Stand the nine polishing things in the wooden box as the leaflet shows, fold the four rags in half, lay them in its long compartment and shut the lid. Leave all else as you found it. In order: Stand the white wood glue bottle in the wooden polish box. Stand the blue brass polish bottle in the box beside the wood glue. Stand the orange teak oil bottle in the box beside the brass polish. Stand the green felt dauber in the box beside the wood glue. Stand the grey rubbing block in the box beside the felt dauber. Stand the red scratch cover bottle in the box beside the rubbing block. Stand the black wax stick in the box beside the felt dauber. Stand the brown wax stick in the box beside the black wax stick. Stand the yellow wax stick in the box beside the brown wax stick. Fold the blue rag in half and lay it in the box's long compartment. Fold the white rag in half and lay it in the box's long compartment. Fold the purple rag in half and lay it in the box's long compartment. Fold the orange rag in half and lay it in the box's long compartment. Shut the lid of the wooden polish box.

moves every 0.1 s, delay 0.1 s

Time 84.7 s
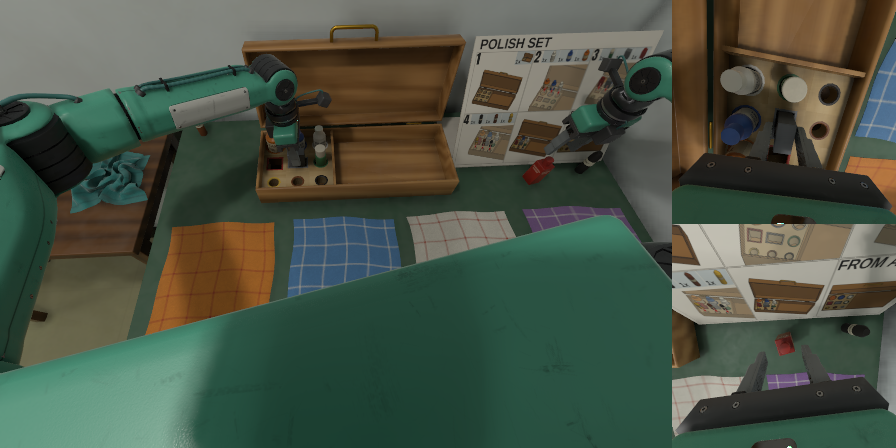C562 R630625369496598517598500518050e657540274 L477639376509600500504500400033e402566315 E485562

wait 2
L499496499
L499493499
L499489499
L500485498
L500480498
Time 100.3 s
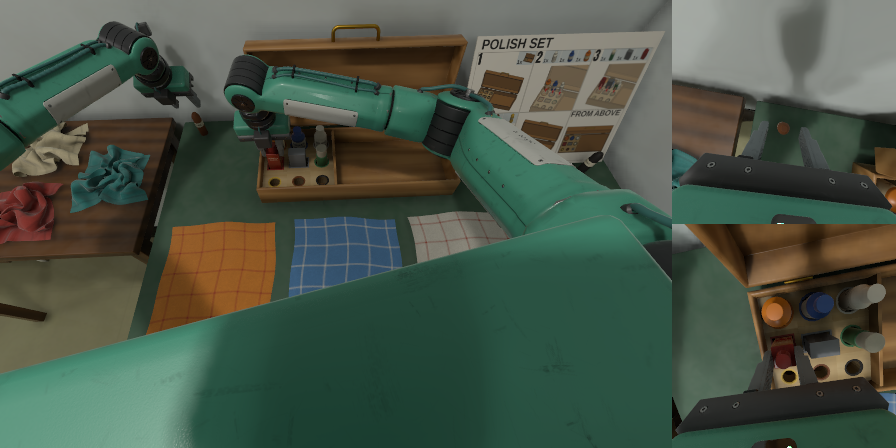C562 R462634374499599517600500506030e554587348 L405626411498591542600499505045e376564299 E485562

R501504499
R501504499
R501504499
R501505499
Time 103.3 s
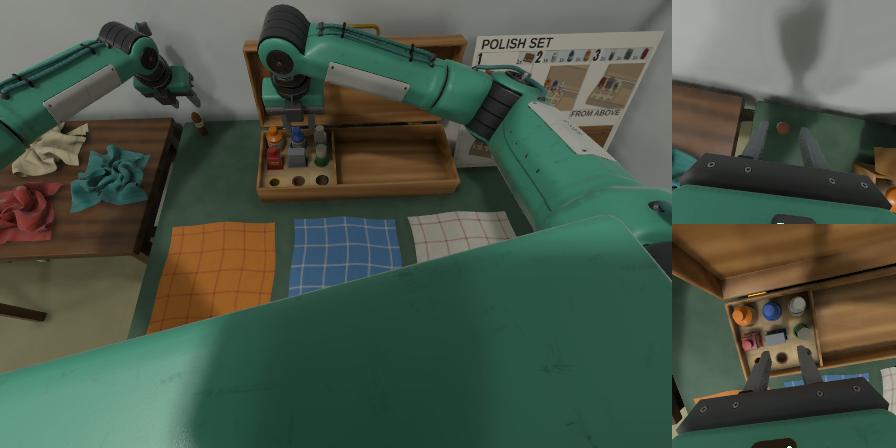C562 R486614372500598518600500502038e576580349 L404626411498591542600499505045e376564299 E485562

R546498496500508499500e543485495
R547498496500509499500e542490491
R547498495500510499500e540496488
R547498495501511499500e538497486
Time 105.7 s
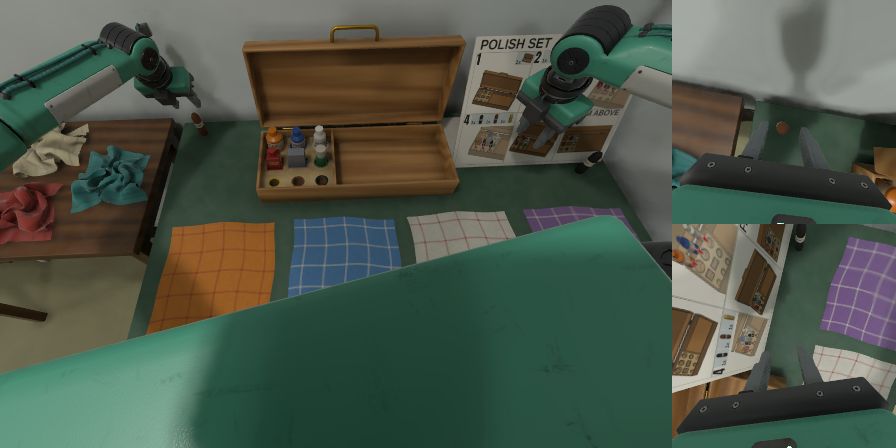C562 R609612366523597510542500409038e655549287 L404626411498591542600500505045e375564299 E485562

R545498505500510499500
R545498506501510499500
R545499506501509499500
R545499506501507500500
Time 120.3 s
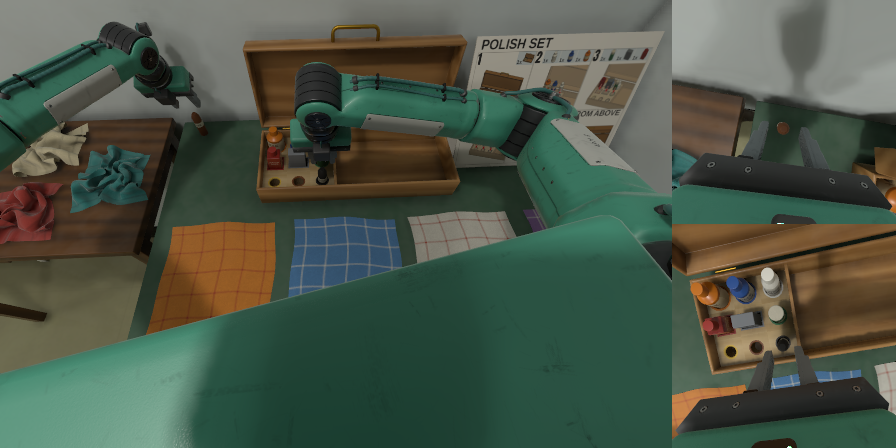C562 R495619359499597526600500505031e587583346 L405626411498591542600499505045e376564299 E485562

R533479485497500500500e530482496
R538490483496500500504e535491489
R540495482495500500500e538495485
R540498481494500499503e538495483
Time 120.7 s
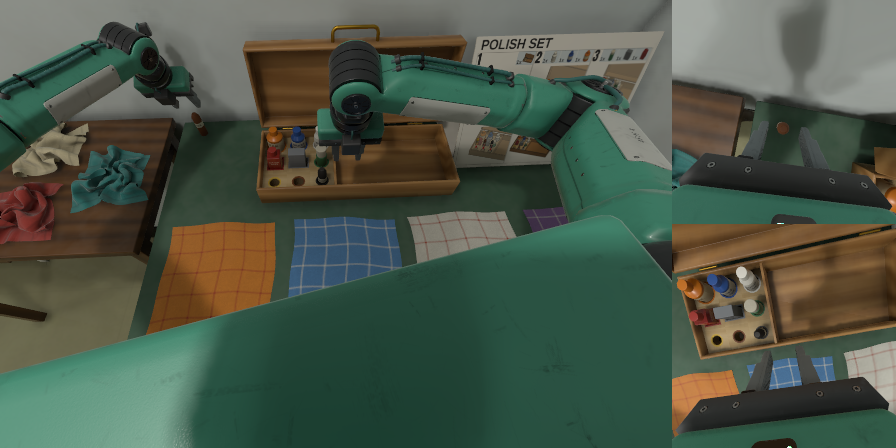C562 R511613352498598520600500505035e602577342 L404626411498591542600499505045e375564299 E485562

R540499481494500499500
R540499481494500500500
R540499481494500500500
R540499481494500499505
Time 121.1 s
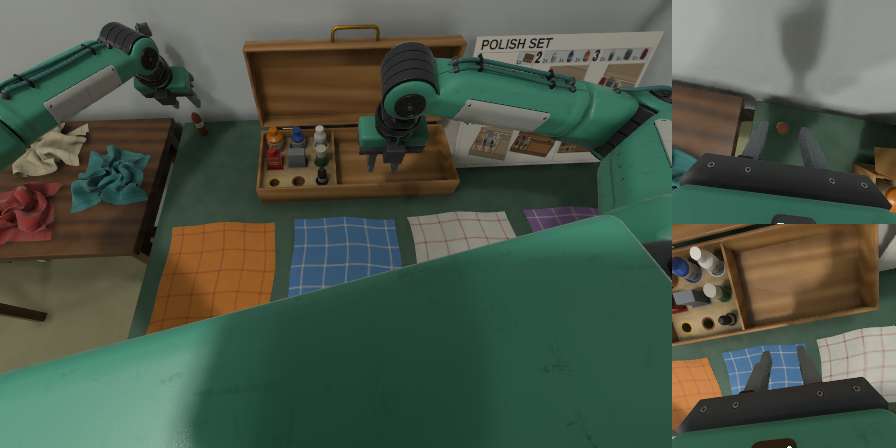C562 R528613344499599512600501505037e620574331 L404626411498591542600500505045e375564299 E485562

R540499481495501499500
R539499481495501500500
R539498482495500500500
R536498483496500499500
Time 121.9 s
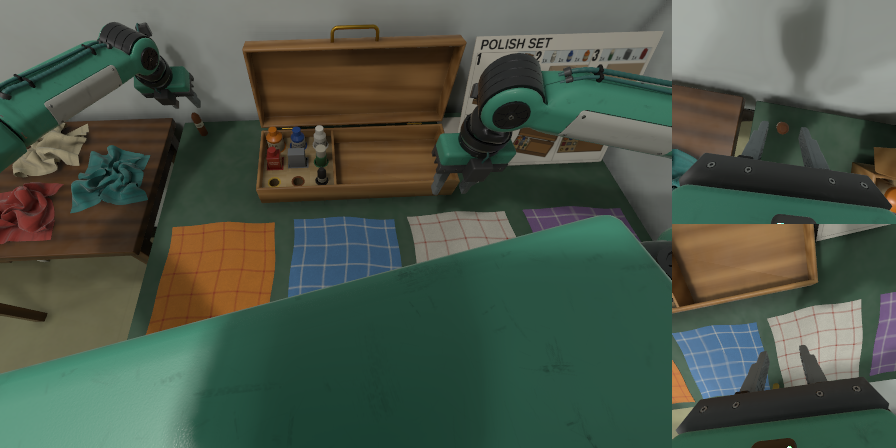C562 R556613332499600501600501505045e645562306 L404626411498591542600500505045e375564299 E485562

R505499497
hold
hold
hold
hold
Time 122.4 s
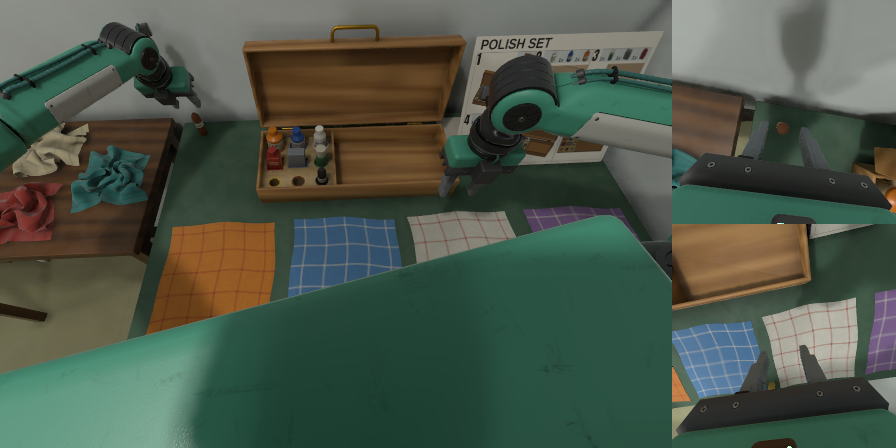C562 R559613331500600501600500505045e648560302 L404626411498591542600500505045e375564299 E485562

L500501499
L500504499500500500497
L500507499
L500509499
L500513500
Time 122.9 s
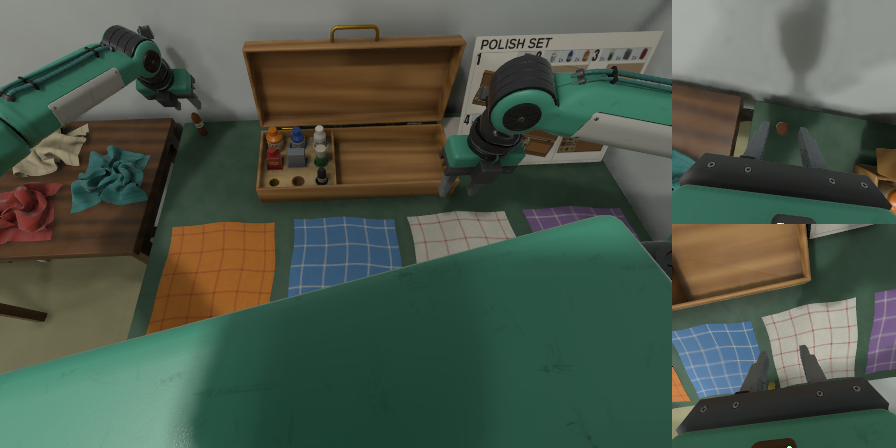C562 R559613331500600501600500505045e648560302 L404628411498591542600500505042e376565300 E485562

L499515500500500500495
L499516500
L500516500
L500513500
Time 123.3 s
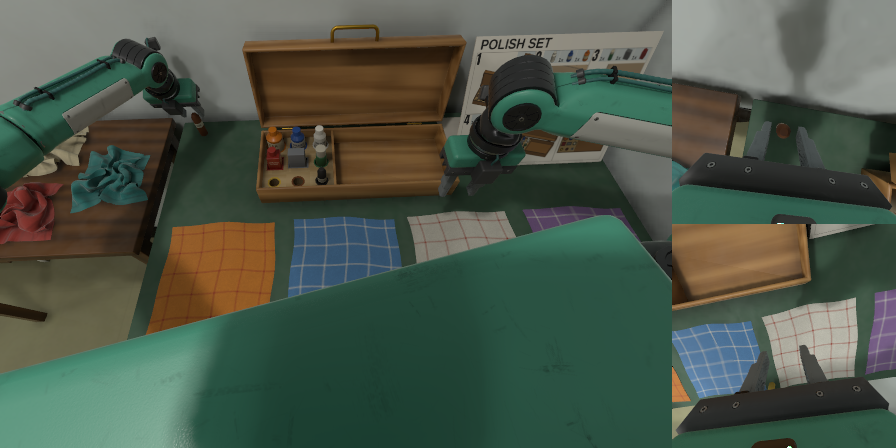C562 R559613331500600501600500505045e648560302 L404636412498591542600500505037e378570300 E485562

L500510500
L500507499
L500505499
hold
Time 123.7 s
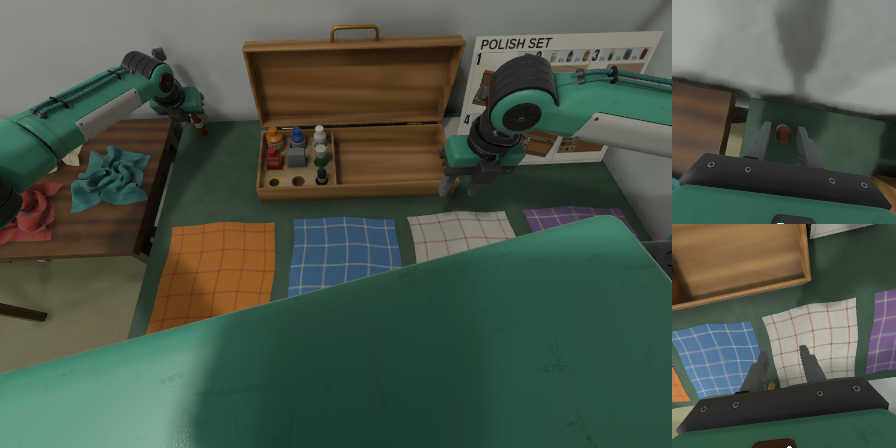C562 R559613331500600501600500505045e648560302 L405641412498591542600500505037e380572301 E485562

hold
L499498498500500500463
L499499498
L500499499
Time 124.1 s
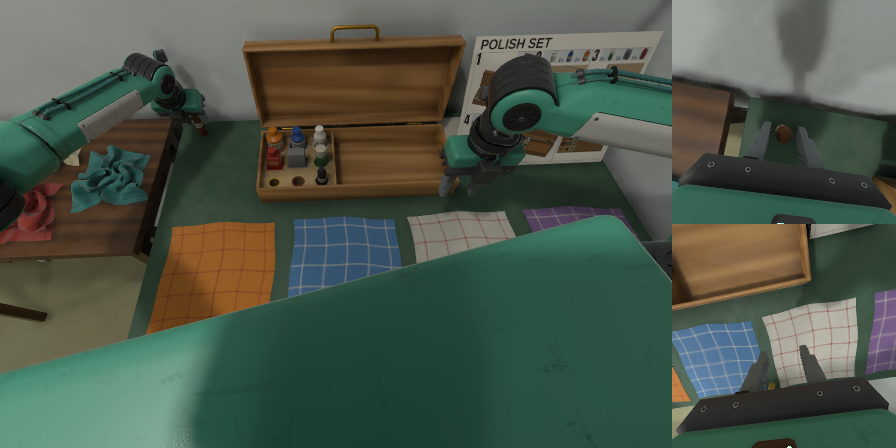C562 R559613331500600501600500505045e648560302 L405641412498591542600500505032e379572301 E485562

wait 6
L500500499
hold
hold
L500494499
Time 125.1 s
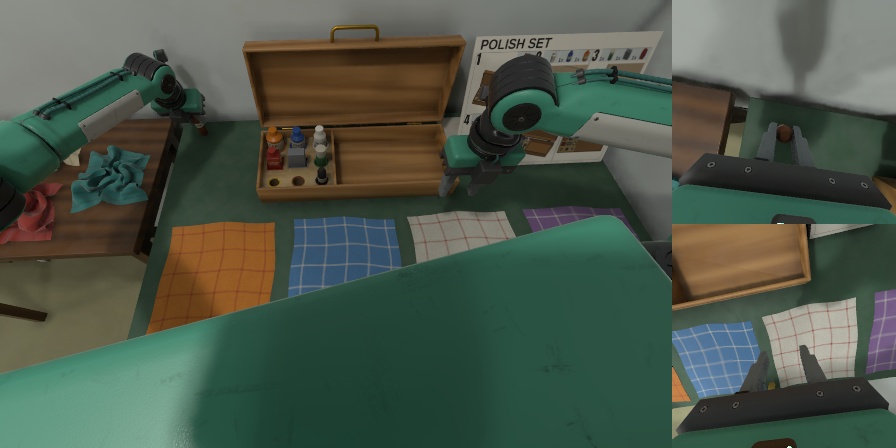C562 R559613331500600501600500505045e648560303 L405641412498591542600500505021e380572301 E485562

L500488499
L500479499e497487500
R500499498 L500472497
L502464494
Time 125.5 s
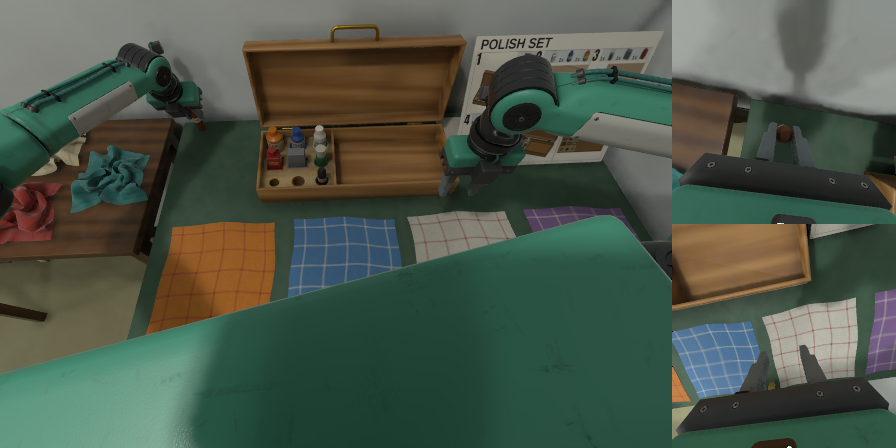C562 R559613331500600501600500505045e648560302 L405635412498591542600500505021e378569301 E485562

L506462488
L510465478
L515472468
L519481461500500500500e481488484
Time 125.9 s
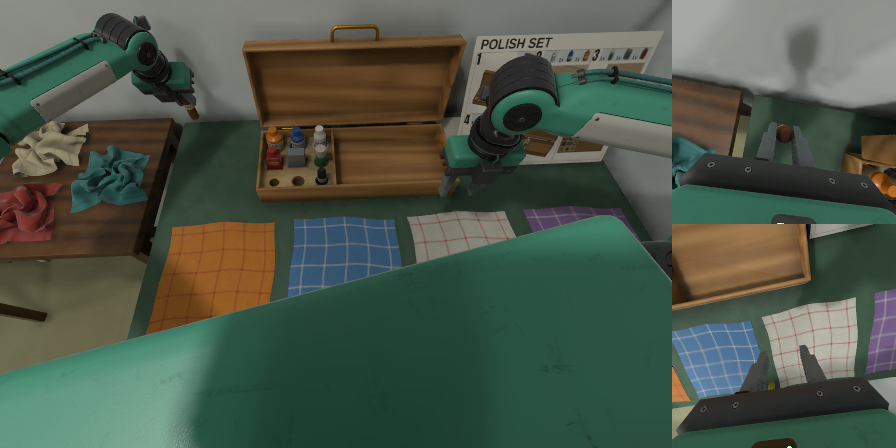C562 R559613331500600501600500505045e648559302 L409618403498591542600500505021e370560295 E485562

L521488459
L522492459500500500500
L525494460
L529495463
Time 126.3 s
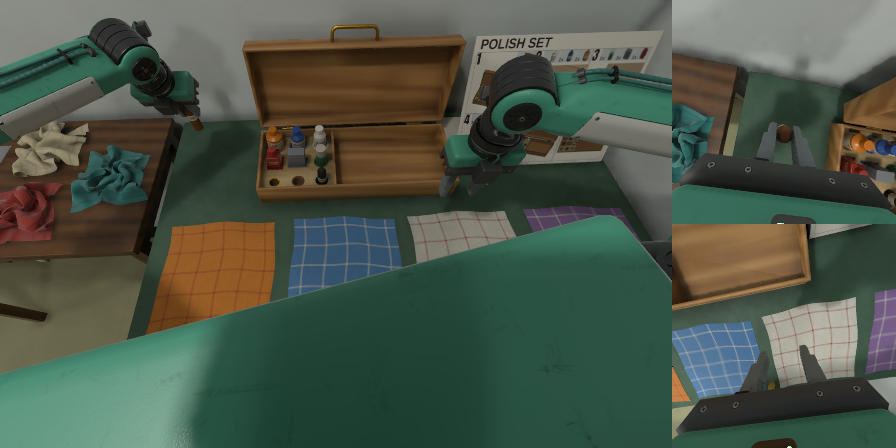C562 R559613331500600501600500505045e648560302 L419614386498590543600500505021e363557288 E485562

L534496466e500499500
L538497471e506499507
L541498476e510499512
L544499481
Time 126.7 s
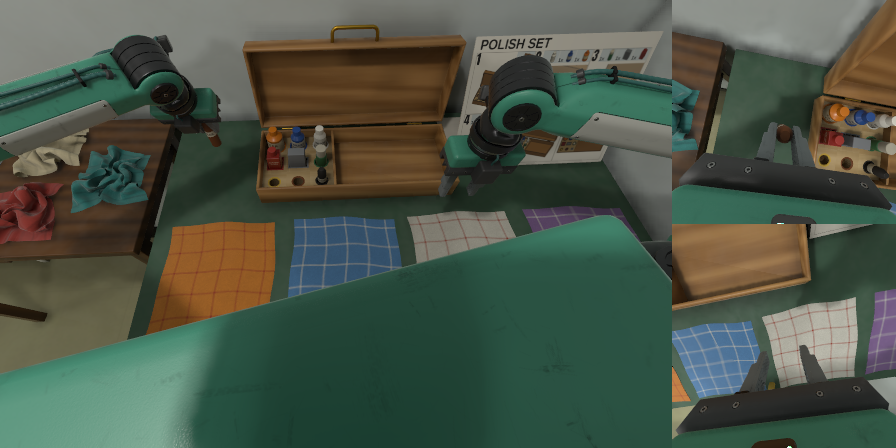C562 R559613331500600501600500505045e648559303 L433613374498590543600500505021e363557289 E485562

L544498485
L544499487
L546499487
L545499488e528502523
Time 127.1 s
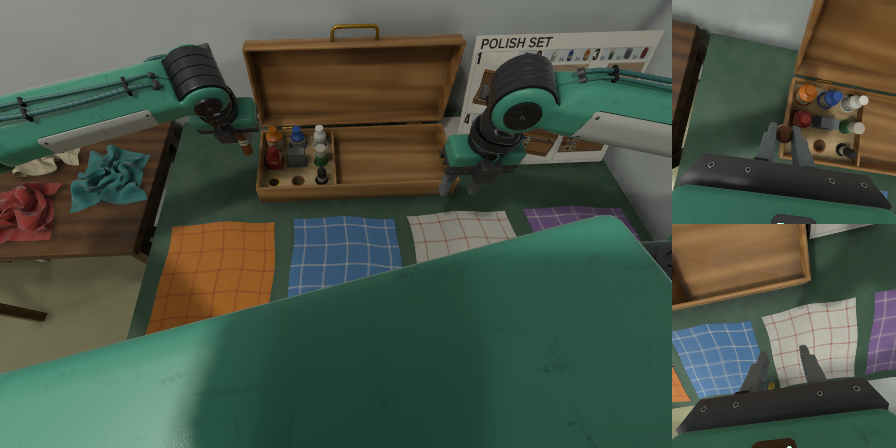C562 R559612331500600501600500505045e648559303 L456612367498591542600500505021e374558300 E485562

L545500488e530500523
L542504488
L538510489
L525517493
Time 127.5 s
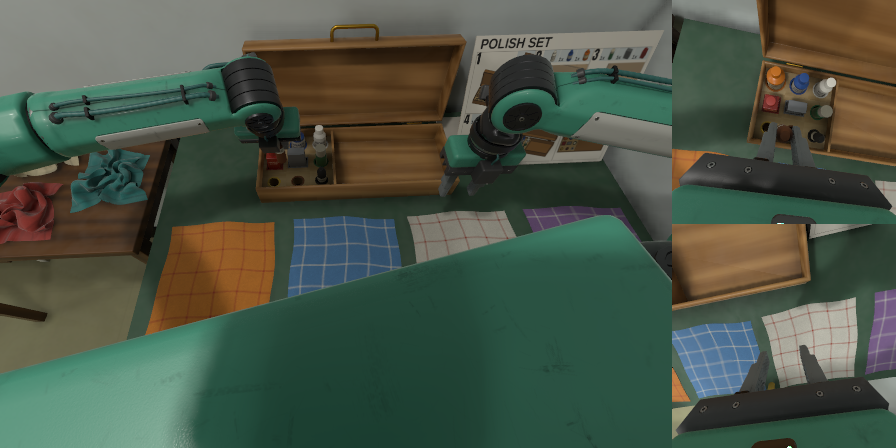C562 R559613331500600501600500505045e647560303 L474615362498591542600500505021e387560309 E485562

L512522496
L504520498
L500514498
L499506498
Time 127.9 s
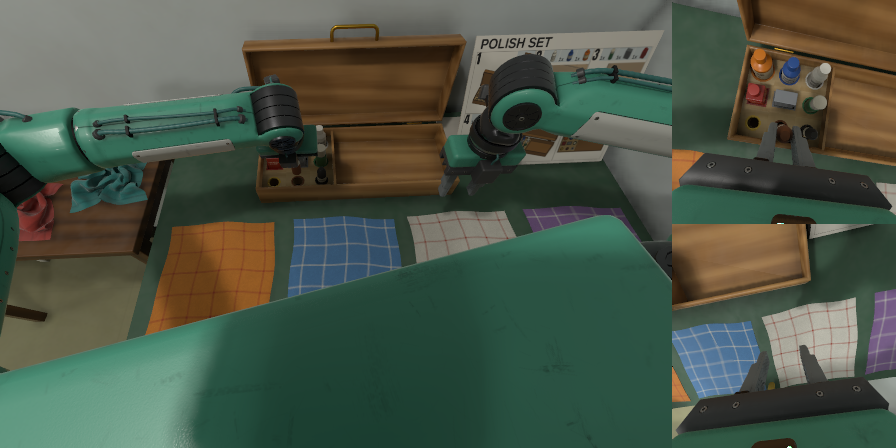C562 R559612331500600501600500505045e647560303 L478623361498591542600500505021e390566310 E485562

hold
L499499499
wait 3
L500500499
L499503499
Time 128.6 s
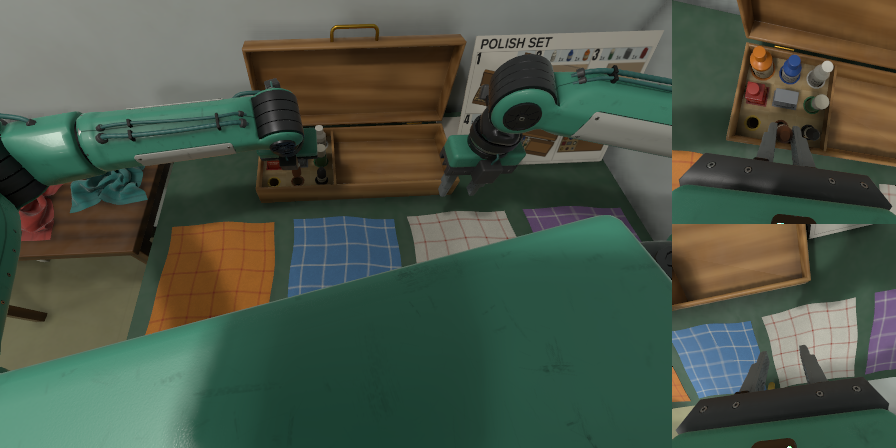C562 R559612331500600501600500505045e647560303 L478624361498591542600500505021e390566309 E485562

L499505499
L499505499501500500500
L499504499
L499504499e502499501
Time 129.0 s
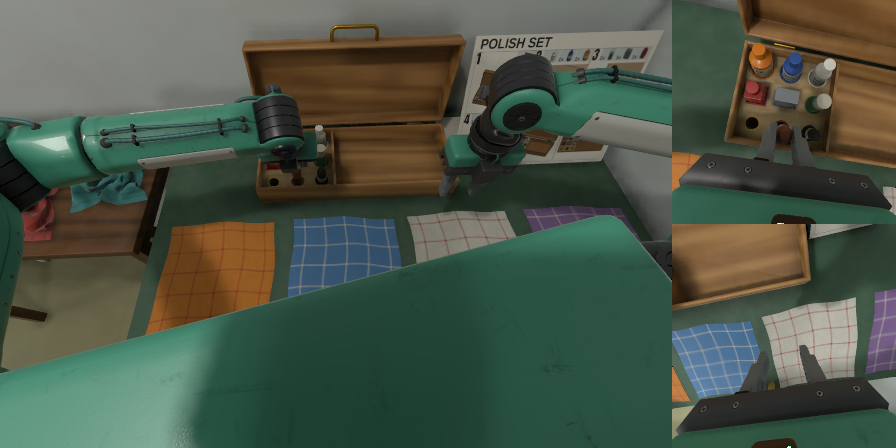C562 R559612331500600501600500505045e647560303 L478626361498590543600500505021e390568309 E485562

L499505499
L500505499
L499505499
L499504499
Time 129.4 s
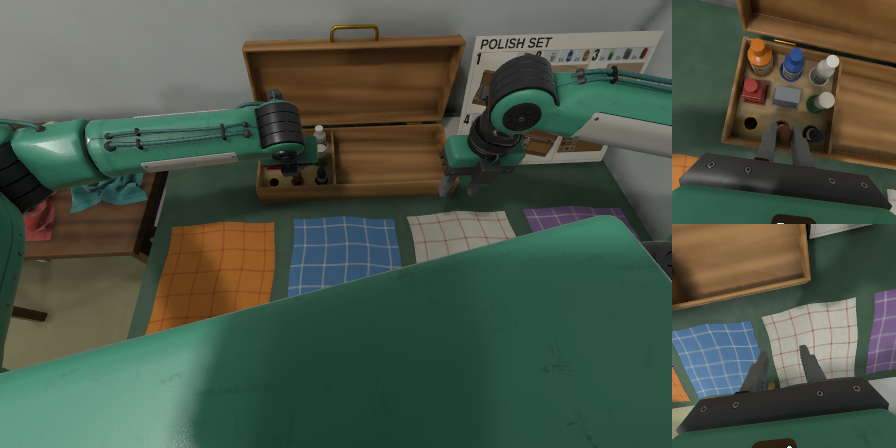C562 R559613331500600501600500505045e647560303 L478629362498590543600500505021e390568309 E485562

L499504499
L500504499
L500505499
L499505498
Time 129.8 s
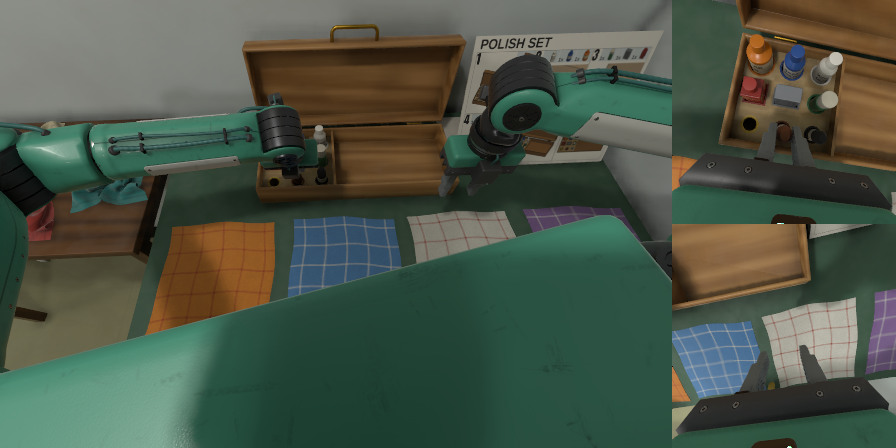C562 R559613331500600501600500505045e647560303 L478632362498590543600500505021e391570309 E485562

L499505498
L499505499
L500505499
L500504499
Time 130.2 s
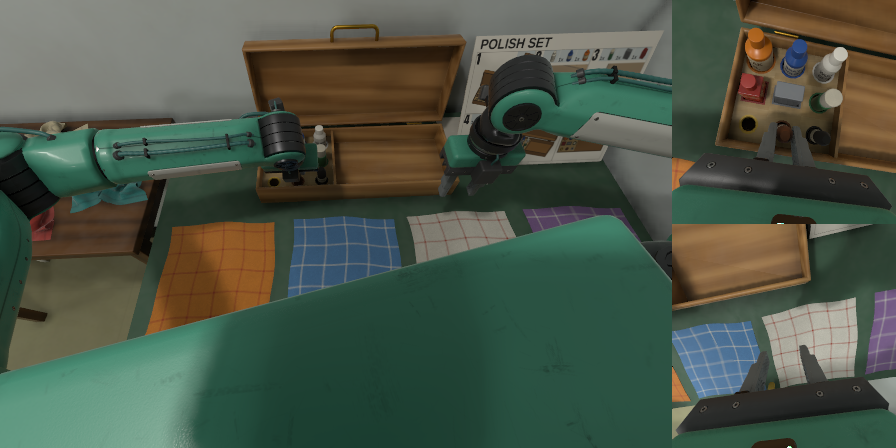C562 R559613331500600501600500505045e647560303 L478634362498590543600500505021e391571309 E485562

L499504499
L499505498
L499505498
L500505499
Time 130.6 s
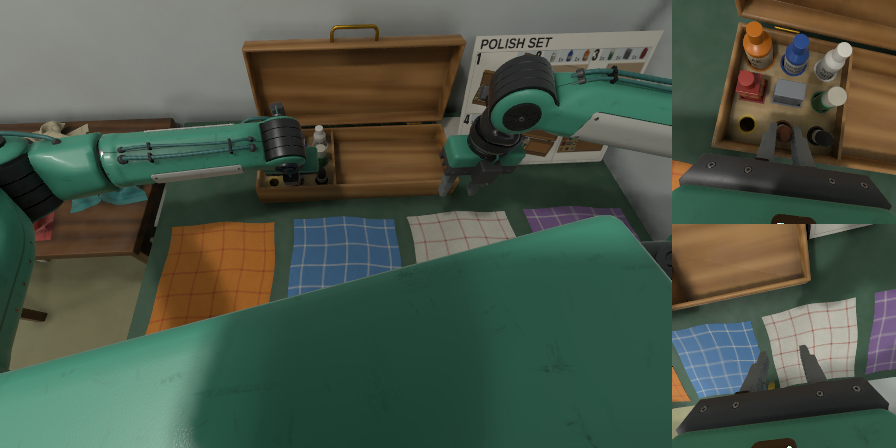C562 R559613331500600501600500505045e647560303 L478637362498590543600500505021e391573308 E485562

L500505499
L500504499
L500504499
L499503499
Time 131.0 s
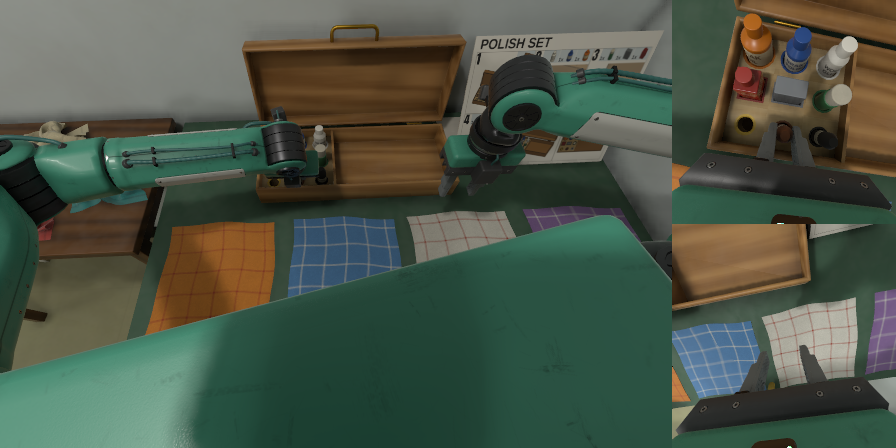C562 R559613331500600501600500505045e647560303 L478639362498590543600500505021e392574308 E485562

L499499499
hold
hold
hold
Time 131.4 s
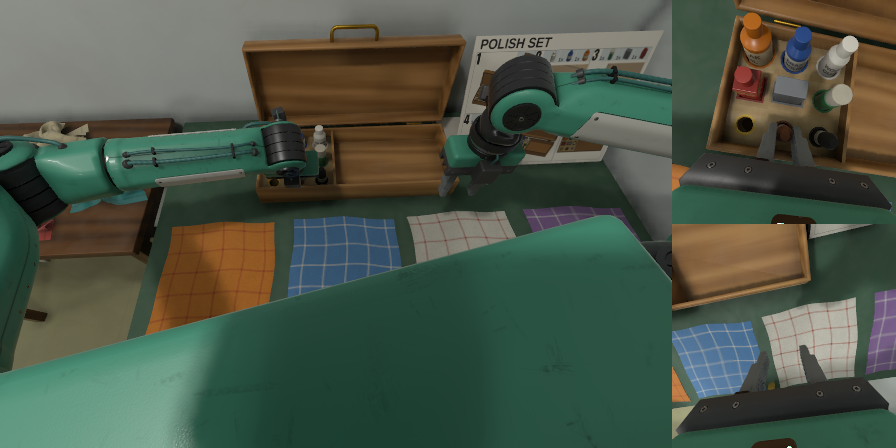C562 R559613331500600501600500505045e647560303 L478639362498590543600500505021e391574308 E485562

hold
hold
L500499498500500500510
hold
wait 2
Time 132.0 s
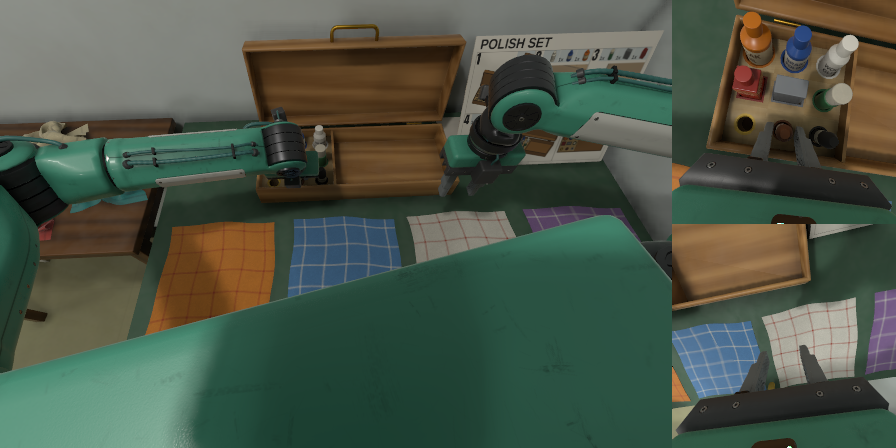C562 R559613331500600501600500505045e647560303 L478639361498590543600500505031e391574308 E485562

hold
hold
hold
L499494499
L499488499
